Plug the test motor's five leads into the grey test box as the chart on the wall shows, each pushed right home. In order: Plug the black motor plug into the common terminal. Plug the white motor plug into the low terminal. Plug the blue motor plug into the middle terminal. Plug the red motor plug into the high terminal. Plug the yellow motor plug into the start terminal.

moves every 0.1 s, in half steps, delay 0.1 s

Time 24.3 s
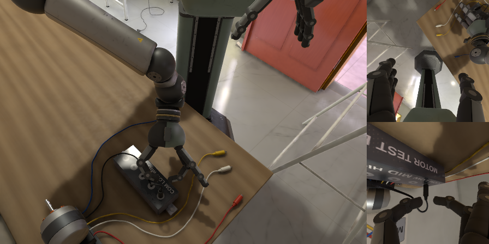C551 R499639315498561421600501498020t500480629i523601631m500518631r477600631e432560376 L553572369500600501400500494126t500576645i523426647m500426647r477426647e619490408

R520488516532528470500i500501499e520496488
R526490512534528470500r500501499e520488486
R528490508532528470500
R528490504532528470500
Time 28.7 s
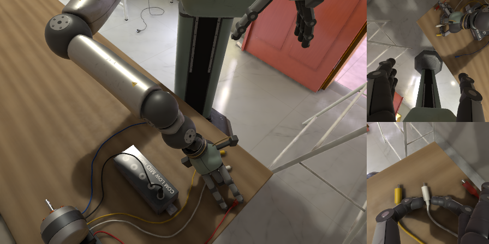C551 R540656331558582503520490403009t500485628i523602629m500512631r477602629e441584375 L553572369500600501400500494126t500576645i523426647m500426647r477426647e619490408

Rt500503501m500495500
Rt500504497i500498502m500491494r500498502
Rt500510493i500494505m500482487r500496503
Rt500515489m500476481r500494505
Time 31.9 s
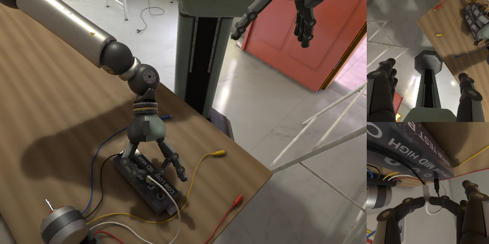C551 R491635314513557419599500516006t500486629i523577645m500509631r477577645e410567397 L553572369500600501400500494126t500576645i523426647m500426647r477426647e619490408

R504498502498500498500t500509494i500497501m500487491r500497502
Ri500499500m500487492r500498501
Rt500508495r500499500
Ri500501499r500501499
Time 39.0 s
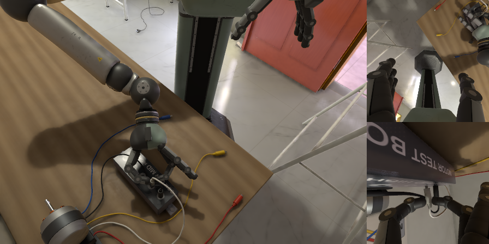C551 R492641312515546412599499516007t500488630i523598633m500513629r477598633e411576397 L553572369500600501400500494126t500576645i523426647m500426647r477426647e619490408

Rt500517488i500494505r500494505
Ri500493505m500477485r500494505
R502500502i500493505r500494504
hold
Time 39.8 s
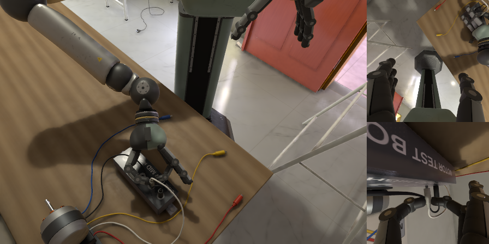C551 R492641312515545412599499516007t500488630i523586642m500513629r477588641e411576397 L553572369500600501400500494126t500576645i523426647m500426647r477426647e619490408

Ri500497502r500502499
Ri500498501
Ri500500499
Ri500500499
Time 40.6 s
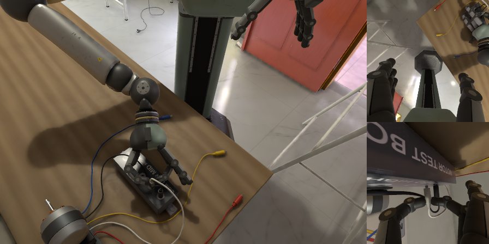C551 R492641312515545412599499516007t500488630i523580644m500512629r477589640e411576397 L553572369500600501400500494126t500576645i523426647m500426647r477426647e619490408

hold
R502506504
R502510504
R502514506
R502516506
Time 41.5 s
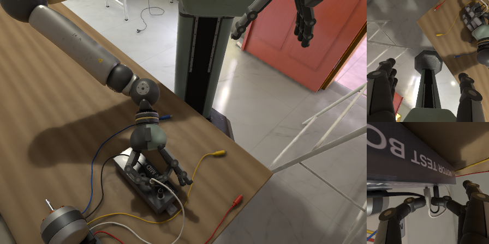C551 R493641312515545412599498516007t500488630i523578645m500513629r477589640e411576397 L553572369500600501400500494126t500576645i523426647m500426647r477426647e619490408

R500516506
R500518506
hold
R500514504
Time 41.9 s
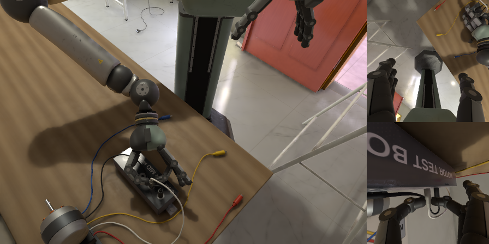C551 R492642312515545412599498516007t500488629i523578645m500513629r477589640e411577397 L553572369500600501400500494126t500576645i523426647m500426647r477426647e619490408

hold
R500516504
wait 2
R500504500
R500496498
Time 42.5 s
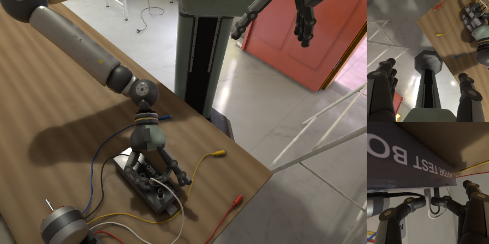C551 R492642312515545412599498516007t500488629i523578645m500513629r477589640e411577397 L553572369500600500400500494126t500576645i523426647m500426647r477426647e619490408

R500494498
Rm500476484
hold
hold
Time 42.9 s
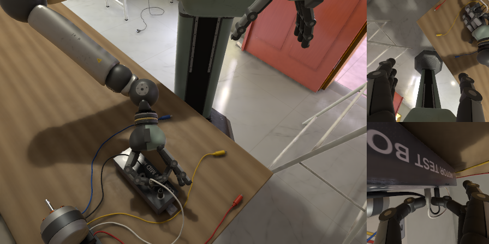C551 R492642312515546412599499516007t500488630i523578645m500513630r477589640e411576398 L553572369500600501400500494126t500576645i523426647m500426647r477426647e619490408

Rt500515489i500502499m500479486r500501499
R502496502t500506494i500511495m500488493r500506495
R500494514t500496498i500515491m500501499r500510492
R498490530502502498500t500492499i500517489m500506501r500513490
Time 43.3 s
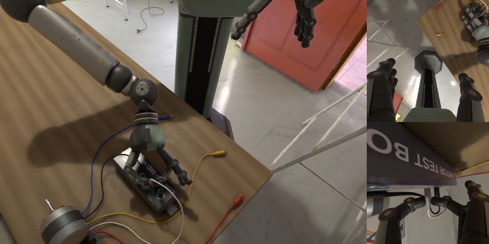C551 R492641314515546412599498516009t500485629i523589639m500513629r477595635e410576398 L553572369500600501400500494126t500576645i523426647m500426647r477426647e619490408

R496486544512506492500t500492499i500513491m500508501
R496484550522514486500t500494500i500511492e480474518
R498486542526516484500t500498501m500502501e492472504
R500490530526516484500e502478490
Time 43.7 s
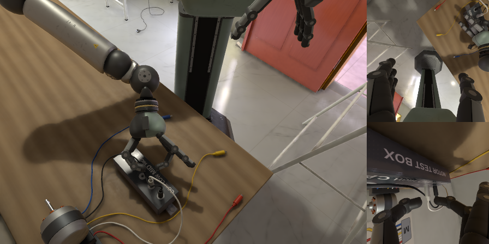C551 R491639322513556418599488507022t500479629i523602630m500519630r477603629e407572401 L553572369500600500400500494126t500576645i523426647m500426647r477426647e619490408

R500492524528516484500e510478476
R500492526532518480500e518478470
R500492532536522476500e520478470
R500492538540524476500e518478472
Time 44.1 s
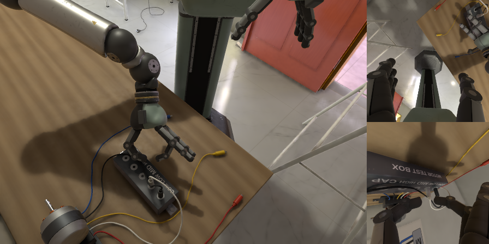C551 R490638330512574433595472487021t500480629i523602629m500519631r477603629e409568397 L553572369500600501400500494126t500576645i523426647m500426647r477426647e619490408

R500490540542524476500e512472478
R500494540542524476500
R500496542542524476500
R502498544542524476500
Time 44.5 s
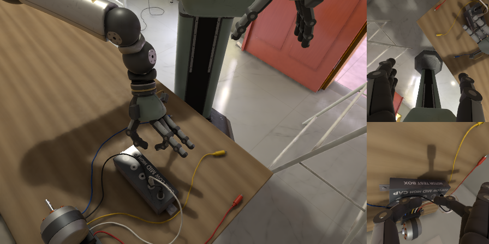C551 R490637339517588456585464460021t500480629i523602629m500519631r477603629e410563395 L553572369500600501400500494126t500576645i523426647m500426647r477426647e619490408

R500500546542524474500
R498504546542524474500
R498508550540524474500
R498510552540524474500
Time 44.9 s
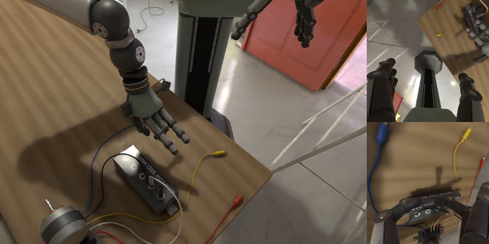C551 R489639350528594480568466435021t500480629i523602629m500519631r477603629e407563399 L553572369500600501400500494126t500576645i523426647m500426647r477426647e619490408

R498512552540522476500
R496514556540522476500
R496514558540522474500
R494518562540524474500
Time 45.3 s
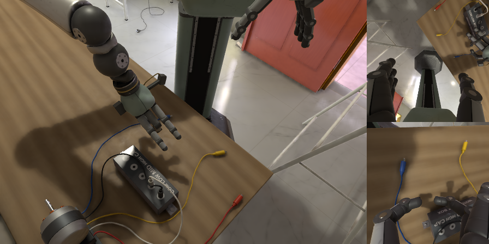C551 R489642361542591500552476418021t500480629i523602629m500519631r477603629e402565407 L553572369500600501400500494126t500576645i523426647m500426647r477426647e619490408

R494520564536522476500
R496516558528516482500
R498512544520510488500
R500506526510506494500
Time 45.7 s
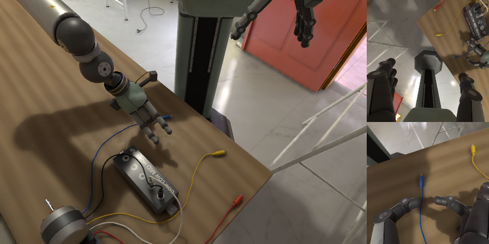C551 R488645373555582514538490408021t500480629i523602629m500519631r477603629e398566415 L553572369500600501400500494126t500576645i523426647m500426647r477426647e619490408

R502502512
hold
hold
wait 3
R516506506500502500500
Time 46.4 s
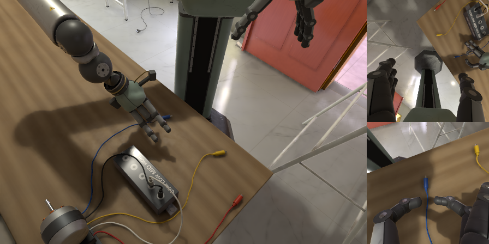C551 R488645374556582514537490408021t500480629i523602629m500519631r477603629e398566416 L553572369500600501400500494126t500576645i523426647m500426647r477426647e619490408

R530516510
R534526514502504500500
R530528512e508512486
R520530508500502500500e508510486
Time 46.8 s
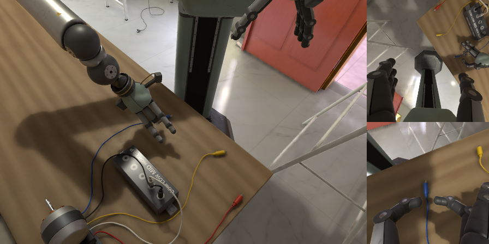C551 R494651376556582513535491407021t500480629i523602629m500519631r477603629e400569413 L553572369500600501400500494126t500576645i523426647m500426647r477426647e619490408

R508528504498502500500e506508490
R502522502
R500514502
R502508502
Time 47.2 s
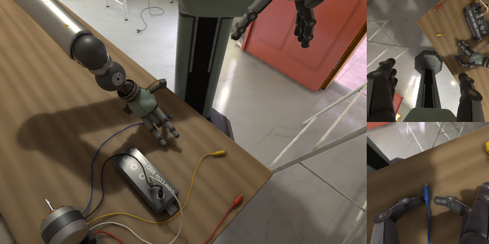C551 R495655376556582512534490407021t500480629i523602629m500519631r477603629e400570412 L553572369500600501400500494126t500576645i523426647m500426647r477426647e619490408

hold
hold
R502500502t500504500m500496500
R504498502t500506500m500495500
Rm500495500
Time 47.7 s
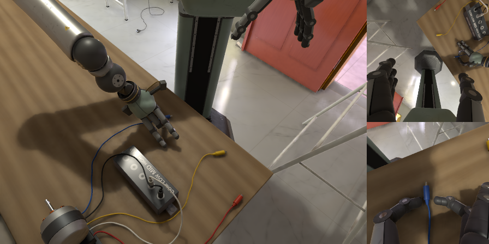C551 R495656376556582512534490407015t500482629i523602629m500516631r477603629e401571412 L553572369500600501400500494126t500576645i523426647m500426647r477426647e619490408

Rt500504500m500495500
Rt500503500m500495500
Rt500503500m500495500
Rt500503500m500499500
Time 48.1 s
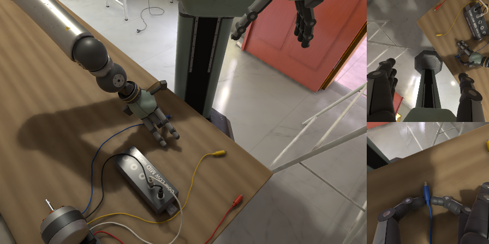C551 R495656376556582512534490407008t500486629i523602629m500512631r477603629e401571412 L553572369500600501400500494126t500576645i523426647m500426647r477426647e619490408

Rt500502498i500499501m500495497r500499501
Ri500498502r500498502
Rt500503497m500493496r500497502
Ri500497502m500493497r500497502
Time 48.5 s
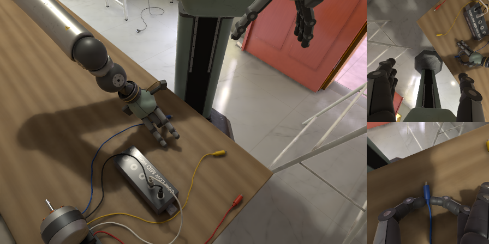C551 R495656376556582512534490407006t500486629i523601630m500511631r477601630e400571412 L553572369500600501400500494126t500576645i523426647m500426647r477426647e619490408

Rt500504497i500497502m500492496r500498502
R502496502t500505498i500498502m500491496r500494504
R500484502t500506497i500494505m500491495r500494505
R500466502m500490495r500494505
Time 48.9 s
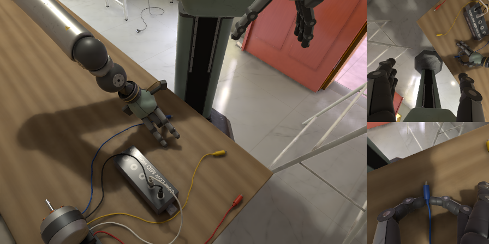C551 R495655376556582512534490407006t500486629i523598633m500510631r477597634e400570412 L553572369500600501400500494126t500576645i523426647m500426647r477426647e619490408

R500444498496498502500t500507496m500489494r500493504
R500428490488492506500i500497502m500488493r500495503
R498426472478484514500t500508495i500497502r500496503
R496434454468476522500t500509495i500496502m500487492r500493504
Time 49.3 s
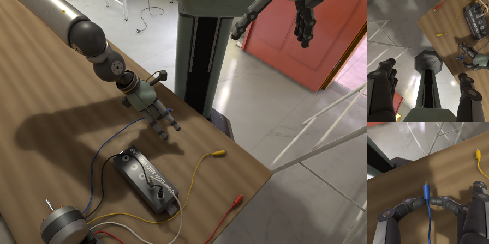C551 R494643375553584509538485409006t500486629i523592638m500510631r477590639e400565412 L553572369500600501400500494126t500576645i523426647m500426647r477426647e619490408

R496450442464474526500i500495503m500486491r500494504
R494464436462472526500t500509494i500495503r500497502
R492474436464472526500t500509495i500494504m500487492r500497501e526476454
R490478438462474526500i500495503r500499500e526480458
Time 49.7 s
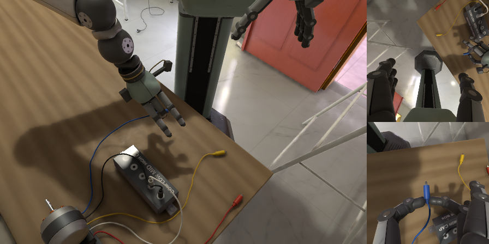C551 R492634361537593494559471425006t500486629i523586641m500510631r477585642e405561403 L553572369500600501400500494126t500576645i523426647m500426647r477426647e619490408

R492482440462474526500r500499500e524488464
R492488444462474526500t500510493i500499500m500484490r500497501
R492488446462474526500t500510494i500499500m500485491r500495502
R492488450462474526500t500509494i500499500
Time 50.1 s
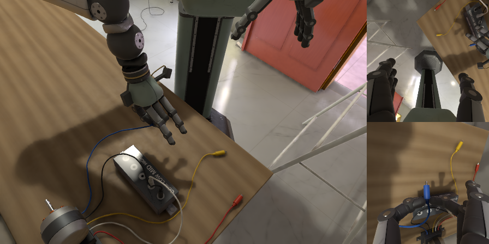C551 R490631347522594473578466448006t500486630i523582644m500510631r477581643e409559397 L553572369500600501400500494126t500576645i523426647m500426647r477426647e619490408

R492490452462474526500t500511493i500497501m500483489r500497501
R494492454460472526500t500513492i500497501m500481487
R494494456460472526500t500509494i500496502m500486491r500498501
R492496456462474526500
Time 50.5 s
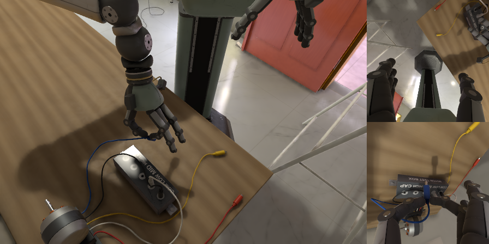C551 R488629334513584448594472478006t500486630i523579645m500510631r477577645e410560395 L553572369500600501400500494126t500576645i523426647m500426647r477426647e619490408

R492500458462474524500m500487492
R494502460462474524500m500486491
R494510466462474524500t500511493m500483489r500501500
R494518468464476524500t500513491i500501499m500480486e476530540
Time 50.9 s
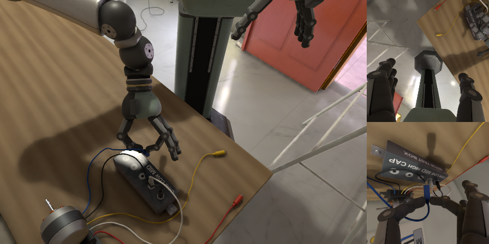C551 R487630325511569428599487503006t500486630i523577646m500510631r477577645e407565400 L553572369500600501400500494126t500576645i523426647m500426647r477426647e619490408

R496524478470480520500t500515490m500477484e480524536
R500526486478486514500t500516488m500475482
R500518496488492508500t500517488m500475481
R500506500t500516489m500476482r500499500
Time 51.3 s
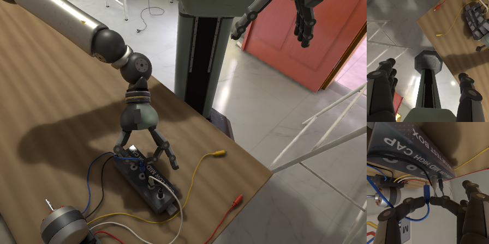C551 R486634321512558420599499515006t500486630i523578645m500510631r477578645e404570405 L553572369500600501400500494126t500576645i523426647m500426647r477426647e619490408

R502498502498498500500t500514491i500499501m500479486r500498500
Rt500511493i500497502m500484490r500497501
Rt500509494i500498501m500486491r500499500
Ri500499500r500501500
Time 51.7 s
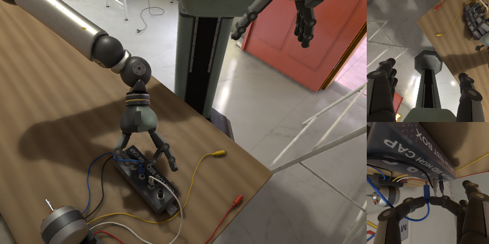C551 R486635320513557419599500516006t500486630i523576646m500510631r477576646e404570406 L553572369500600501400500494126t500576645i523426647m500426647r477426647e619490408

Ri500501499
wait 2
R496500500
R492502500498500502500
R494506502
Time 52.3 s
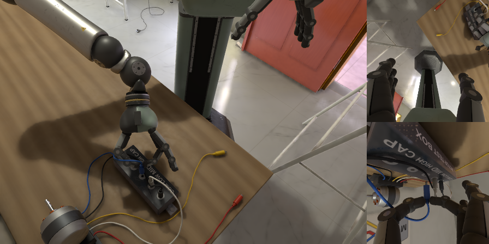C551 R485635320513557419599500516006t500486630i523577645m500510631r477577646e403570406 L553572369500600501400500494126t500576645i523426647m500426647r477426647e619490408

R500512502500500502500
R502514502
R504508502
R504502504
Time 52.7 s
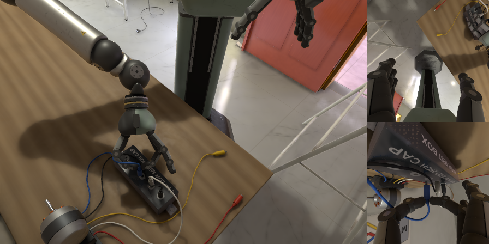C551 R485638320512557419599501516006t500486630i523577645m500510631r477577646e404571406 L553572369500600501400500494126t500576645i523426647m500426647r477426647e619490408

R506500504
R508498504
R508498504
R506498504
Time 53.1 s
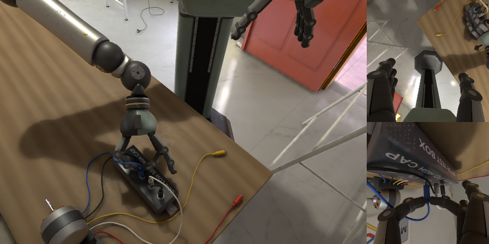C551 R486638321512557419599501516006t500486630i523577645m500510631r477577646e404572405 L553572369500600501400500494126t500576645i523426647m500426647r477426647e619490408

hold
R502500502
hold
R502502502
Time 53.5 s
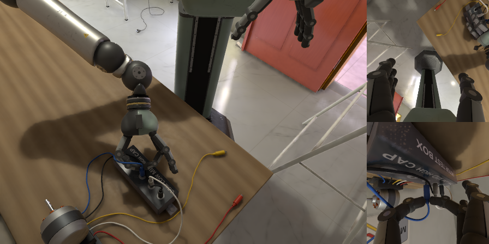C551 R486638321512557419599501516006t500486630i523577645m500510631r477577646e404572405 L553572369500600501400500494126t500576645i523426647m500426647r477426647e619490408

R502504502
R502504502
R502504502t500510494i500501500m500484491r500501500
Rt500512492m500482488
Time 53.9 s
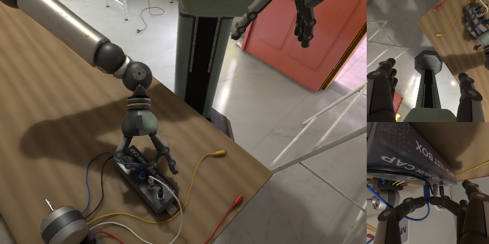C551 R486639321512557419599501516006t500486630i523577645m500510631r477577646e404572405 L553572369500600501400500494126t500576645i523426647m500426647r477426647e619490408

Rt500513491m500480486
Rt500515490m500477484
Rt500516489m500475482
Rt500518487m500473479
R500506504
R500510504
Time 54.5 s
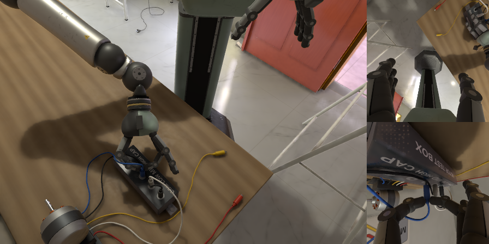C551 R486639321512557419599501516006t500486630i523578645m500510632r477578645e404572405 L553572369500600501400500494126t500576645i523426647m500426647r477426647e619490408

R500512504
R502514504
R502518502
R500518502
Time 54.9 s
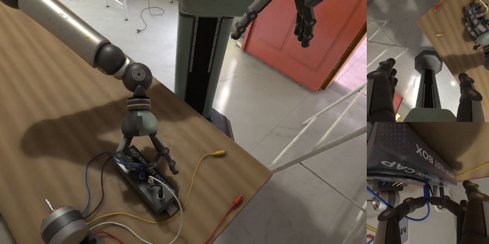C551 R486641321512557419599501516006t500486630i523578645m500510631r477578645e405573405 L553572369500600500400500494126t500576645i523426647m500426647r477426647e619490408

hold
hold
R502502504
hold
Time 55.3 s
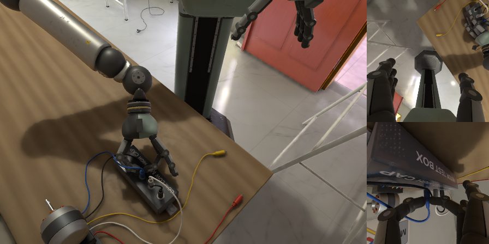C551 R486642321512557419599501516006t500486630i523578645m500510631r477578645e405574405 L553572369500600501400500494126t500576645i523426647m500426647r477426647e619490408

hold
Rm500474480r500500499
R502500502t500513491i500506497m500480486r500507496
Rt500503496i500514492m500494494r500514492
Rt500496499i500518489m500505499r500518489
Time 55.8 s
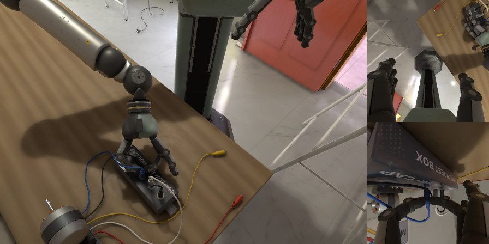C551 R486642321512557419599501516006t500486629i523587641m500510631r477587640e405574405 L553572369500600501400500494126t500576645i523426647m500426647r477426647e619490408

Rt500495499i500516489m500507499r500514491
R502498502t500495500i500512491m500508500r500511492
R502492498t500497500i500508494m500504500r500508494
R502488494t500499500m500501500
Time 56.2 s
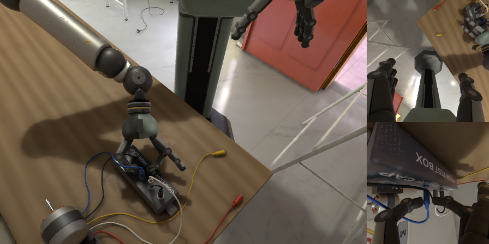C551 R486642320512557419599501516017t500482629i523601630m500517630r477600631e405573405 L553572369500600501400500494126t500576645i523426647m500426647r477426647e619490408

R502490494
R502492496
hold
hold
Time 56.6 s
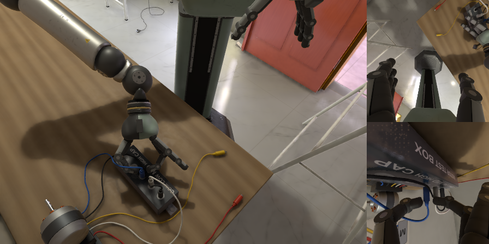C551 R486640319512557419599501516017t500481629i523603629m500517630r477603629e405573404 L553572369500600501400500494126t500576645i523426647m500426647r477426647e619490408

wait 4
R500496500t500504500m500497500
R500496498t500506500m500496500
Rm500496500
Rt500504500m500496500
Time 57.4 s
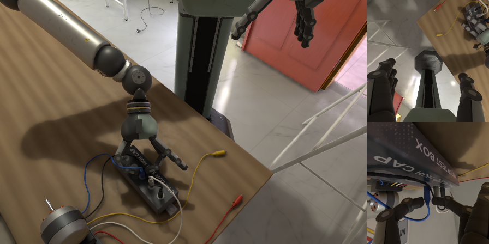C551 R486640319512557419599501516009t500486629i523603629m500513630r477603629e405573404 L553572369500600501400500494126t500576645i523426647m500426647r477426647e619490408

Rt500498500m500496500
R502500502t500502499m500495498
Rt500503498i500498502m500495497r500498501
Ri500497502r500497502
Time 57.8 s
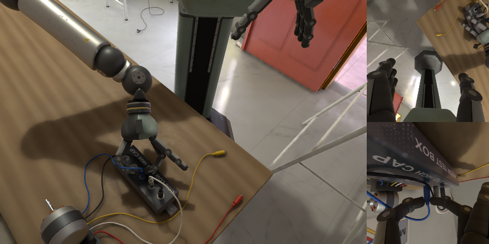C551 R486640319512557419599501516007t500486629i523602629m500511630r477602630e405573404 L553572369500600501400500494126t500576645i523426647m500426647r477426647e619490408

R500500502i500497503m500496498r500497502
Ri500498502r500497503
Ri500496503
Rt500504498i500498501m500495497r500497503
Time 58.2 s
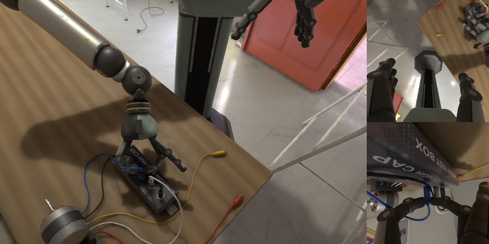C551 R486640319513557419599501516007t500486629i523599633m500511630r477599633e405573404 L553572369500600501400500494126t500576645i523426647m500426647r477426647e619490408

Ri500499501m500494497r500499501
Rt500505498i500497502m500493497
hold
Rt500506497i500497502m500491496
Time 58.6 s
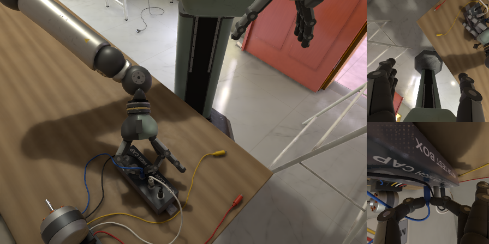C551 R486640319512557419599501516007t500487629i523594636m500511630r477598634e405573404 L553572369500600501400500494126t500576645i523426647m500426647r477426647e619490408

Ri500497502m500490495r500499501
hold
Rt500507496i500497502m500489494
hold
Rt500508496i500498502m500487493r500499501
R502500502498500500500
R502502504490500500500t500509495i500497502m500486492r500498501
